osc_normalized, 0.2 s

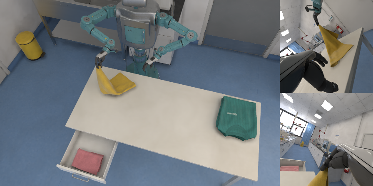R 631 -148 1152, 70 5 -71, 62 -53 58, 0, tips 1 57 119, 19 31 117, 11 59 128. L 382 191 933, 28 -20 -94, -76 56 -34, 70, tips 15 -4 124, 21 -89 125, 4 -89 125. Base. Camera 1666 547 2678, -49 -17 -85, -28 96 -3

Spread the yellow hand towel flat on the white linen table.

[-0.010, 0.093, 0.005, 0.000, 0.000, 0.000, 1.00, 0.000, 0.000, 0.000, 0.000, 0.000, 0.000, 0.000, 0.000, 0.000, 0.000, 0.000, 0.000, 0.000, 0.000, 0.000, -0.47, 0.000, 0.000, 0.000, 0.000, 0.000, 0.000, 0.000, 0.000, 0.000, 0.004, -0.093, -0.001]
